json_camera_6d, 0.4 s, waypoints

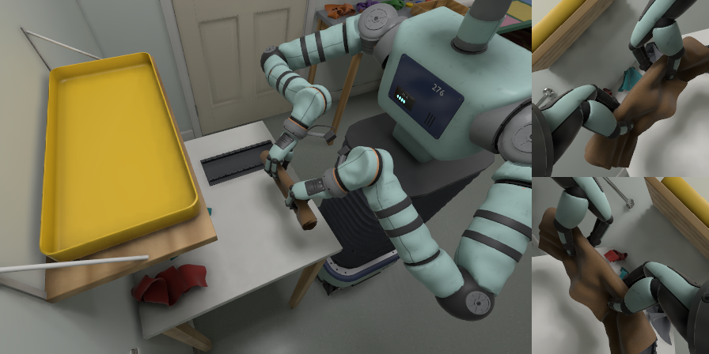R 30 -7 709, -8 72 69, -77 39 -50, 4, tips 13 27 104, 18 45 105, 4 42 105. L 72 65 654, -19 52 83, 97 -3 24, 3, tips 14 -27 104, 19 -45 106, 4 -39 103. Base. Camera 709, 3 -59 -80
{"right": {"position": [0.030, -0.007, 0.709], "rotation": [0.628, 0.575, -0.525, -0.774, 0.392, -0.497], "gripper": 0.004, "thumb": [0.013, 0.027, 0.104], "index": [0.018, 0.045, 0.105], "middle": [0.004, 0.042, 0.105]}, "left": {"position": [0.072, 0.065, 0.654], "rotation": [-0.153, -0.852, 0.501, 0.971, -0.035, 0.239], "gripper": 0.003, "thumb": [0.014, -0.027, 0.104], "index": [0.019, -0.045, 0.106], "middle": [0.004, -0.039, 0.103]}, "base": [0.000, 0.000, 0.000]}

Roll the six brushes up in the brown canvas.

{"right": {"position": [0.009, -0.036, 0.663], "rotation": [0.634, 0.584, -0.506, -0.755, 0.328, -0.568], "gripper": 0.000, "thumb": [0.013, 0.032, 0.103], "index": [0.018, 0.041, 0.104], "middle": [0.004, 0.042, 0.104]}, "left": {"position": [0.051, 0.036, 0.609], "rotation": [-0.143, -0.842, 0.520, 0.951, 0.028, 0.307], "gripper": 0.000, "thumb": [0.014, -0.037, 0.101], "index": [0.017, -0.037, 0.103], "middle": [0.004, -0.039, 0.103]}, "base": [0.000, 0.000, 0.000]}
